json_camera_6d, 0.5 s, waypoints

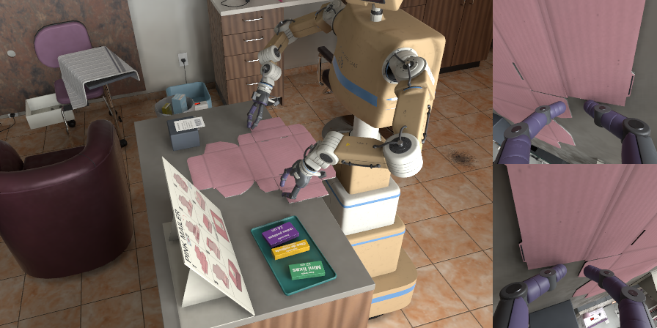R 20 -161 1893, -34 94 5, 39 20 -90, 21, tips 0 -19 146, 0 19 146. L 128 85 1560, -42 48 77, 14 87 -47, 21, tips 0 19 146, 0 -19 146. Base. Camera 1924, -5 -79 -61
{"right": {"position": [0.020, -0.161, 1.893], "rotation": [0.853, 0.287, 0.437, 0.394, 0.197, -0.898], "gripper": 0.021, "thumb": [0.000, -0.019, 0.146], "index": [0.000, 0.019, 0.146]}, "left": {"position": [0.128, 0.085, 1.560], "rotation": [0.897, 0.094, 0.433, 0.136, 0.872, -0.471], "gripper": 0.021, "thumb": [0.000, 0.019, 0.146], "index": [0.000, -0.019, 0.146]}, "base": [0.000, 0.000, 0.000]}

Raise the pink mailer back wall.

{"right": {"position": [0.024, -0.172, 1.880], "rotation": [0.845, 0.264, 0.464, 0.425, 0.193, -0.884], "gripper": 0.083, "thumb": [0.000, -0.060, 0.144], "index": [0.000, 0.043, 0.146]}, "left": {"position": [0.124, 0.071, 1.549], "rotation": [0.897, 0.086, 0.433, 0.126, 0.890, -0.438], "gripper": 0.084, "thumb": [0.000, 0.062, 0.144], "index": [0.000, -0.044, 0.146]}, "base": [0.000, 0.000, 0.000]}
